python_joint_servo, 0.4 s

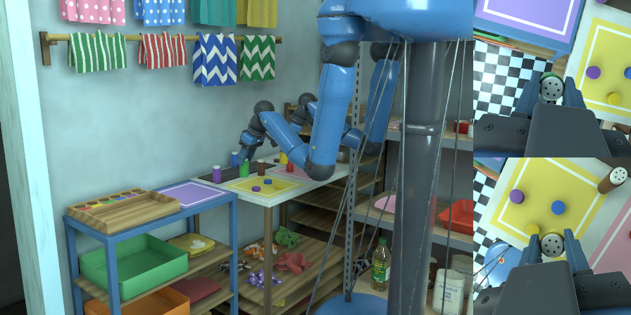R joints -2 -1 127 12 -103 -24, 469 -159 891, 36 22 -91, 52 -86 0, 34. L joints -19 4 121 -7 -101 13, 499 100 891, 42 -2 -91, -5 -100 0, 34. Torso joints 638. Base. Camera -448 1486 1323, 56 -79 -24, -82 -58 -1
right.servo_j([-0.029, -0.024, 2.217, 0.213, -1.801, -0.426])
right.gripper.move(0.034)
left.servo_j([-0.327, 0.065, 2.113, -0.117, -1.756, 0.230])
left.gripper.move(0.034)
torso.move(0.638)
base.move(0.000, 0.000, 0.000)

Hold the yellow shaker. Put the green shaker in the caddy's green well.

right.servo_j([-0.198, -0.044, 2.233, 0.237, -1.805, -0.455])
right.gripper.move(0.000)
left.servo_j([-0.279, -0.020, 2.208, -0.124, -1.763, 0.225])
left.gripper.move(0.000)
